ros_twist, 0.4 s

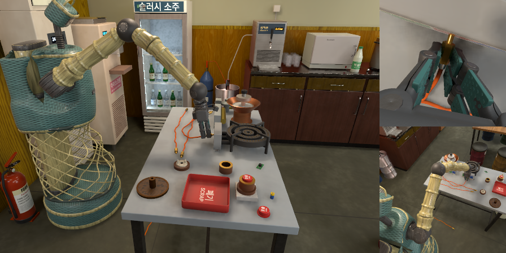R 893 -473 850, 18 -2 -98, -15 -99 -1, 16. Camera 748 -1650 1448, 5 90 -43, 100 -5 0

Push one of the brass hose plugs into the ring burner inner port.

twist: {linear: {x: 0.000, y: 0.000, z: 0.009}, angular: {x: 0.04, y: 0.22, z: 0.00}}
gripper: {position: 0.000}
